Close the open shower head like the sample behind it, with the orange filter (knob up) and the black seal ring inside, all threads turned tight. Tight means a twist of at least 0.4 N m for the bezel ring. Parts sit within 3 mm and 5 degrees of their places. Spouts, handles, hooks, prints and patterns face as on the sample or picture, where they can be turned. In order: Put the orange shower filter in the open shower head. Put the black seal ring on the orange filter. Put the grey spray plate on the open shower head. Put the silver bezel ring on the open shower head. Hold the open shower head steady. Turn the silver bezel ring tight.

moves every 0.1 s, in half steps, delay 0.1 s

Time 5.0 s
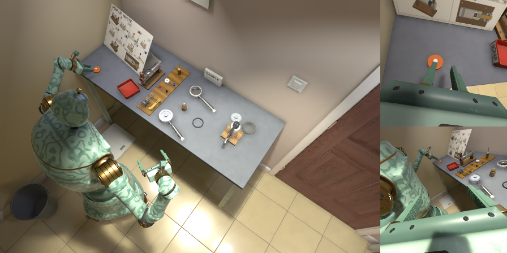C563 R454795358454535581588507547110e450838292 L338848538556571543561500421034e285844453

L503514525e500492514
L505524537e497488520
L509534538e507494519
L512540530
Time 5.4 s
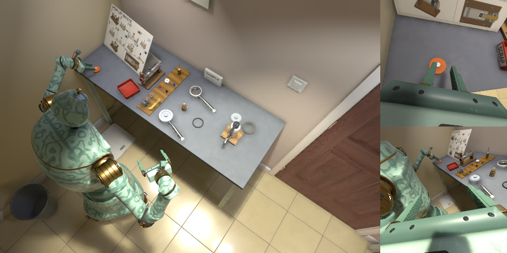C563 R454795358454535581588507547110e450838292 L338851543556571543561500421034e285842456

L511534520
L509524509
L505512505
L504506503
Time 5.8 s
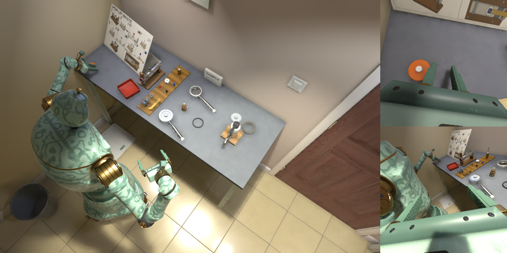C563 R454795358454536581588507547110e449838292 L341859548556571543561500421034e289843458

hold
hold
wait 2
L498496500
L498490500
